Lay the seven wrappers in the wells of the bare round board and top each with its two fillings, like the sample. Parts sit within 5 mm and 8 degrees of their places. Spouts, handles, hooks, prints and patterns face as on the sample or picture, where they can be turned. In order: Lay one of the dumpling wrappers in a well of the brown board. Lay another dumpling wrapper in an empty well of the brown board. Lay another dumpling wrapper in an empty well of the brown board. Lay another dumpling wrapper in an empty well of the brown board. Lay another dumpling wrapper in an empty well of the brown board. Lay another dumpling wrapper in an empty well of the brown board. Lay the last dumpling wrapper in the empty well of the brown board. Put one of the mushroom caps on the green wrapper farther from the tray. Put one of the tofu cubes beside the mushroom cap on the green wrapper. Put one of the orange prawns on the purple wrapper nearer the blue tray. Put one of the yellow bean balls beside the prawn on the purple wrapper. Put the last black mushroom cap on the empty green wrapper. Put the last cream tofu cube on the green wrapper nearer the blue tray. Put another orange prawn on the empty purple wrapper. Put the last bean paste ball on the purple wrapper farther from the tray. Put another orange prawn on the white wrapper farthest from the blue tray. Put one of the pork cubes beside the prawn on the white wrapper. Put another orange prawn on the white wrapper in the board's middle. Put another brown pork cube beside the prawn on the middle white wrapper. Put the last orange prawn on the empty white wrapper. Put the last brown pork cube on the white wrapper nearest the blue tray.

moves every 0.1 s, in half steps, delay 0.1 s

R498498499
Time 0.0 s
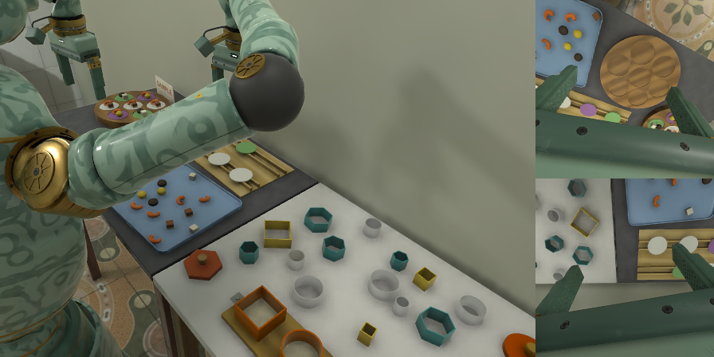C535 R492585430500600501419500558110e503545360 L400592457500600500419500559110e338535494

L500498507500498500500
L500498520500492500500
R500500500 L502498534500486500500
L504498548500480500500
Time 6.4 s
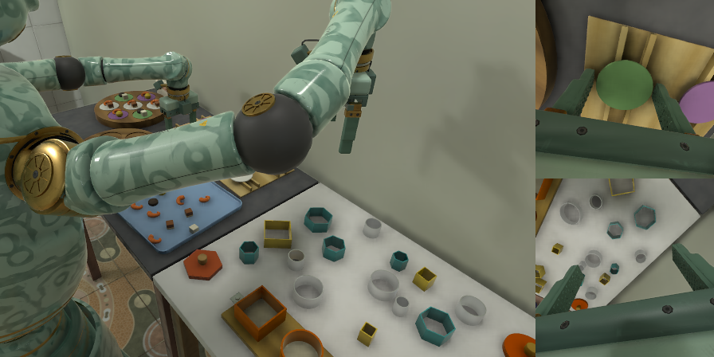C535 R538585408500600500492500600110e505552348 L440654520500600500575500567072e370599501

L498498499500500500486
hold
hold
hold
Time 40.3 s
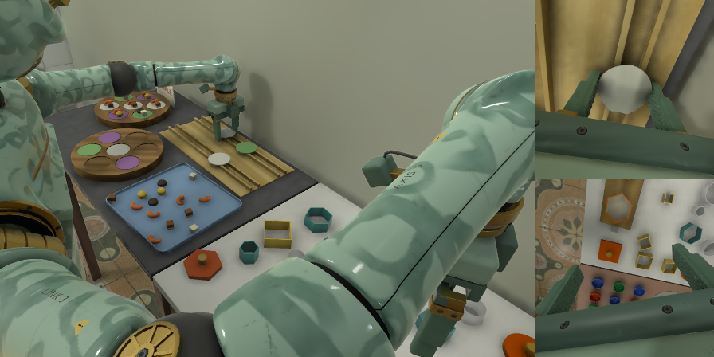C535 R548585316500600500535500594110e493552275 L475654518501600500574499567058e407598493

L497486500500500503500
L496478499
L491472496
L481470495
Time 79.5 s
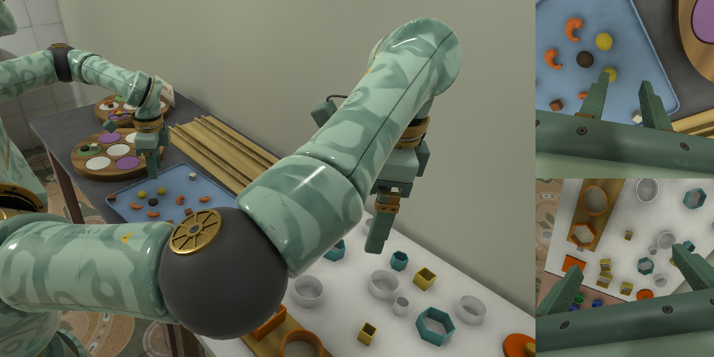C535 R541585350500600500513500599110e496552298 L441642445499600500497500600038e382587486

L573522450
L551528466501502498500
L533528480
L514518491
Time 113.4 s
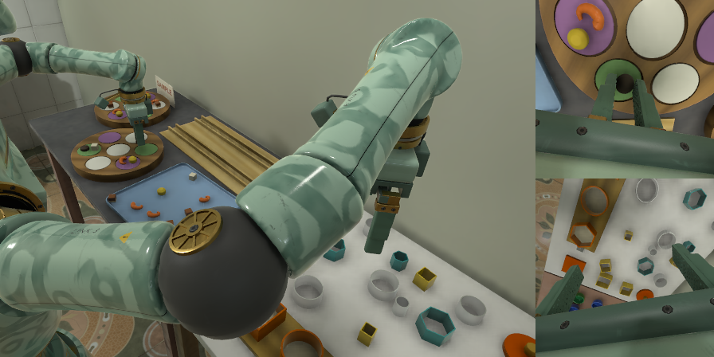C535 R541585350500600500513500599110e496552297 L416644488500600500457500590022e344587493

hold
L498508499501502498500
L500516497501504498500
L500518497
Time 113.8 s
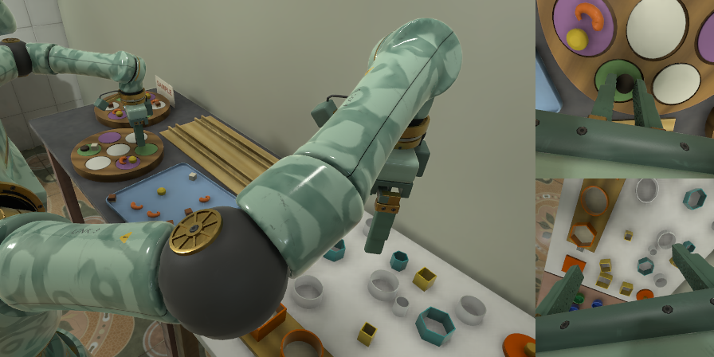C535 R541585350500600500513500599110e496552297 L416646488500600500458500591022e343588493

L500516500
L500512500
L500508500500500500509
L498504499
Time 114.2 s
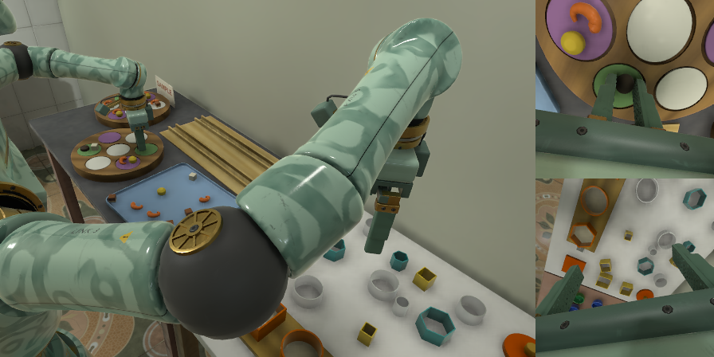C535 R541585350500600500513500599110e496552297 L416649488500600500458500591031e344589493

hold
hold
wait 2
L500484500
L502470497500498500500
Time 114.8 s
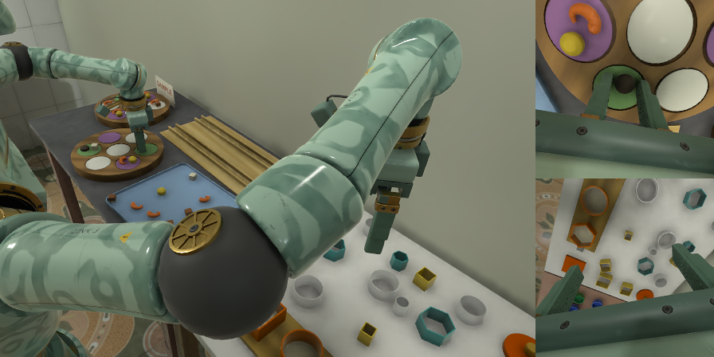C535 R541585350500600500513500599110e496552297 L416649488500600500458500591031e344589493

L517466488500494500500
L537472475500488500491
L558482464500476500500
L572492454500466500500
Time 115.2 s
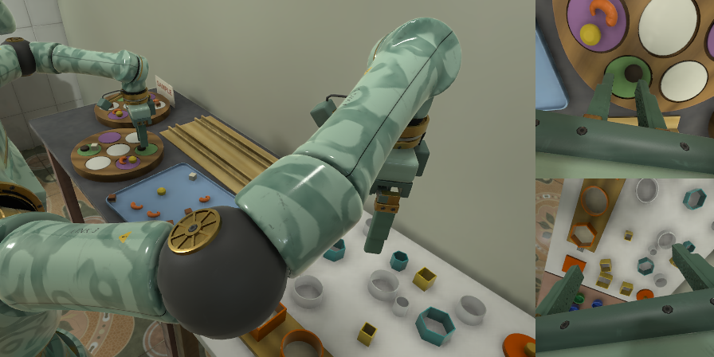C535 R540585350500600500513500599110e496552297 L421642484500600500452500588022e352586493

L581498446500458500500
L586498443500454500500
L588500444500452500500
L585504444498452499500
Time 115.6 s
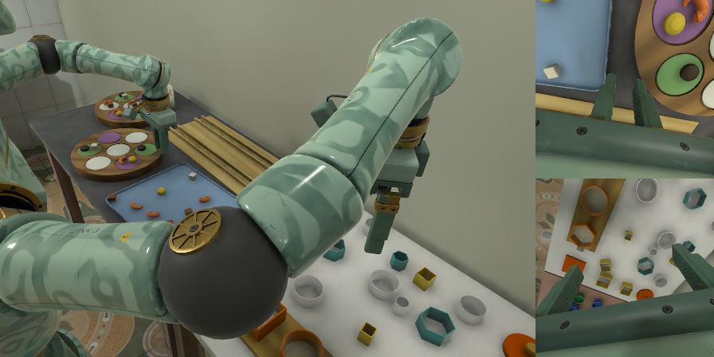C535 R541585350500600500513500599110e496552297 L439642473499600500427499568022e372583490

L576514450500456497500e579506469
L563524457501460498500
L545528471501470498500
L528524483500480497500
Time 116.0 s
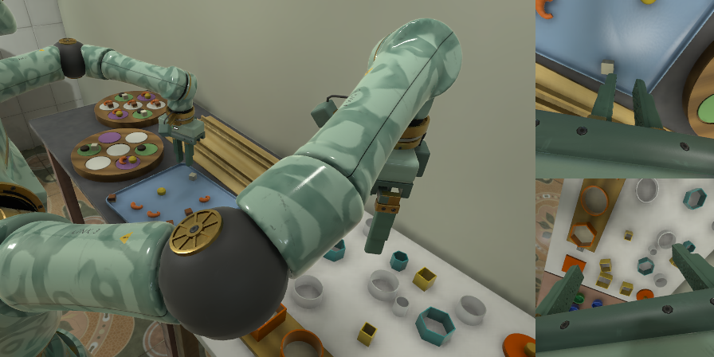C535 R541585350500600500513500599110e496552297 L454646463499600500409499542022e387584483

L512514491500490497500
hold
hold
L497498500500500500500
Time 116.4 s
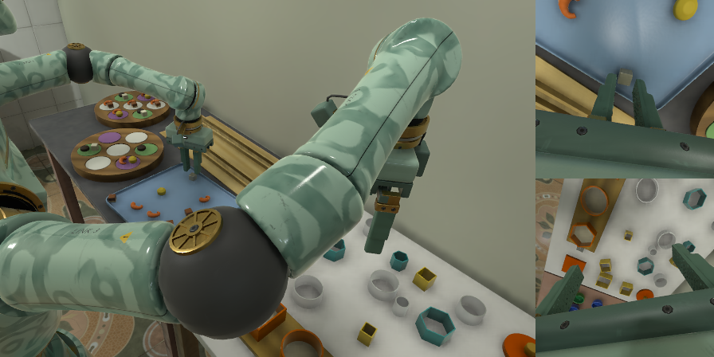C535 R541585350500600500513500599110e496552297 L457648461500600500407500536022e388585482

hold
L500500500
L500510500500502500500
L499520502500504500500
L499522502
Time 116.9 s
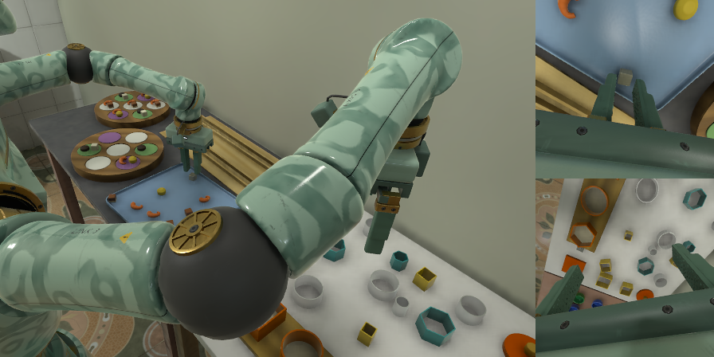C535 R541585350500600500513500599110e496552297 L457650461500600500407500536022e388586482

L497520500
L498514499
L500508500
hold
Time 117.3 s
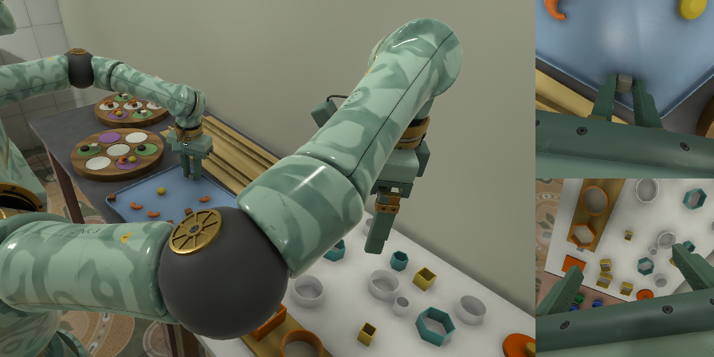C535 R541585350500600500513500599110e496552297 L457654461500600500407500537022e388588482

L498500499
L498500499500500500497
hold
L500498500500500500497
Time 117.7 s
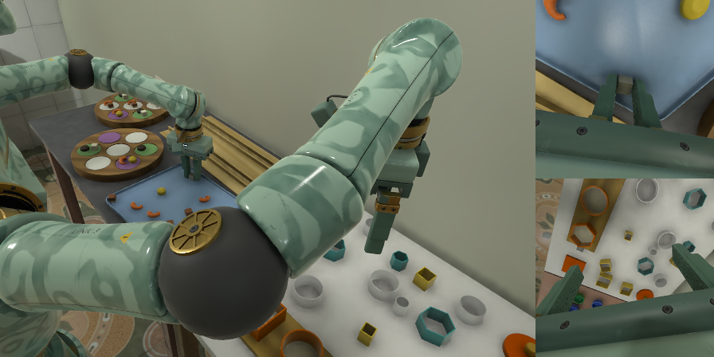C535 R541585350500600500513500599110e496552297 L457654461500600500407500537019e388589482

hold
L498498499
hold
hold
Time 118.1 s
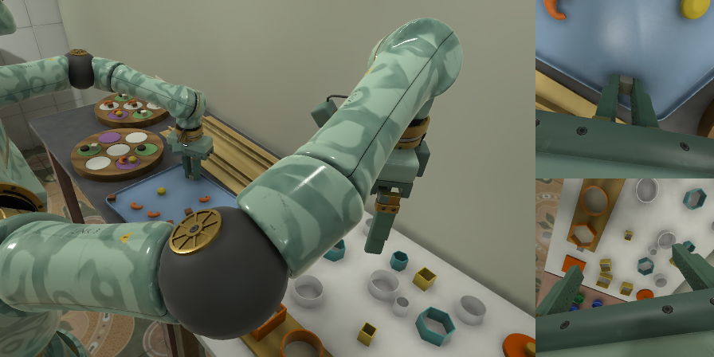C535 R541585350500600500513500599110e496552297 L457654461500600500407500537016e388589482

hold
L500486500
L500470500500502500500
L495452504500508500500
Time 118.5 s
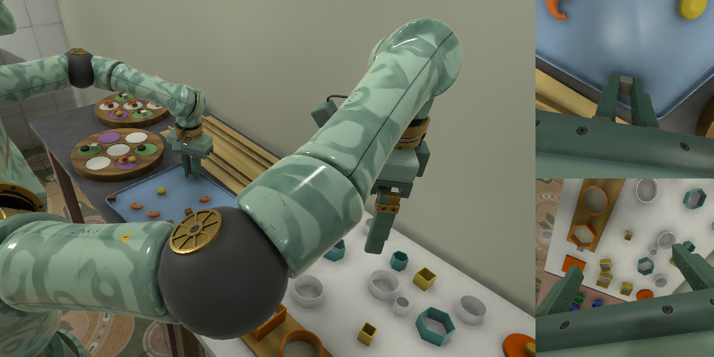C535 R541585350500600500513500599110e496552297 L457651461500600500407500538016e388587482

L486446509500518500500
L466450525500534500500
L446462542500546500500
L429478554500558500500
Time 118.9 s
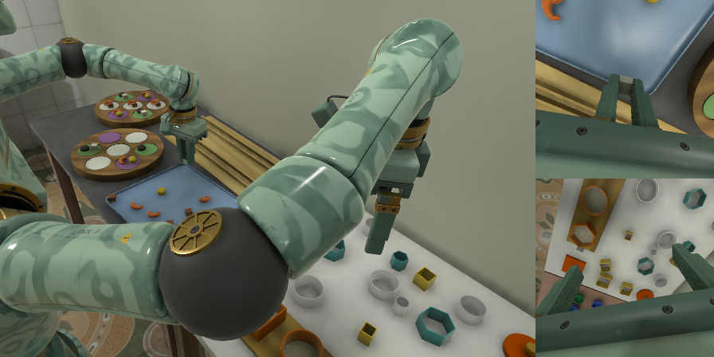C535 R541585350500600500513500599110e496552297 L450641467500600500418500558016e381582486

L421494561500566500500
L420502562500568500500
L421504561500568503500
L428506556500564503500
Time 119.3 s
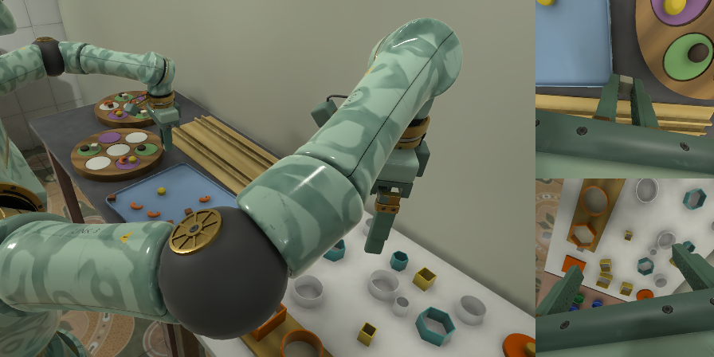C535 R541585350500600500513500599110e496552297 L434641480501600500456500590016e362586492

L436510547500556500500
L453512535500542500500
L469512524502528501500
L484508511502516501500
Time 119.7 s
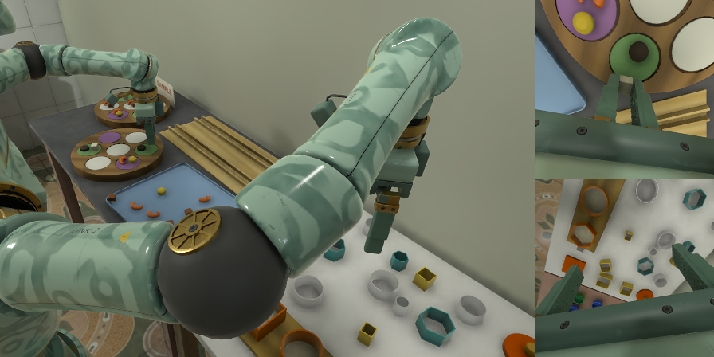C535 R540585350500600500513500599110e496552297 L423643488501600500488500599016e351589493

hold
hold
L500498500
L500500500
L500508500
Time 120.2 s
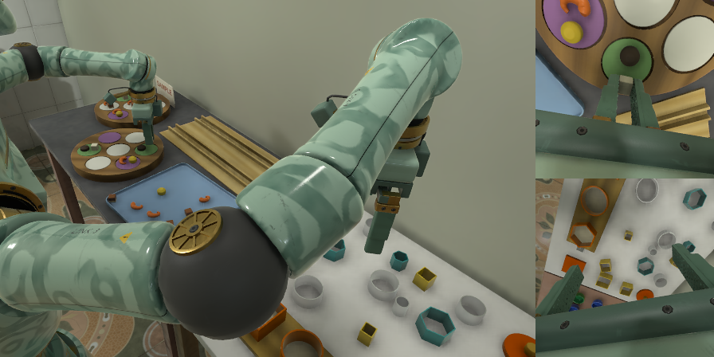C535 R541585350500600500513500599110e496552297 L423644489500600500491500600016e350590493

L500516500500502500500
L500518500
L500516500
L500512500
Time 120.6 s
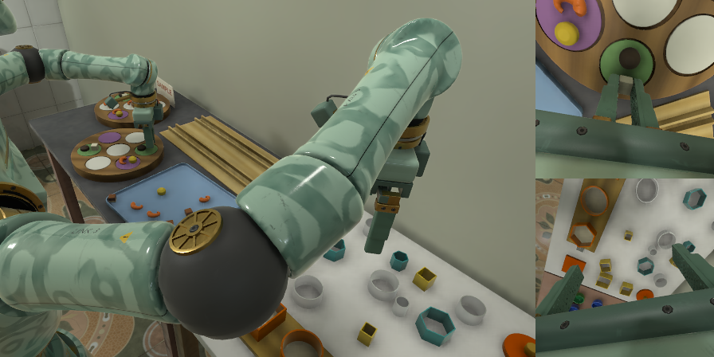C535 R541585350500600500513500599110e496552297 L423647489500600500492500600016e351592493

L498508499500500500506
hold
hold
hold
L500484500
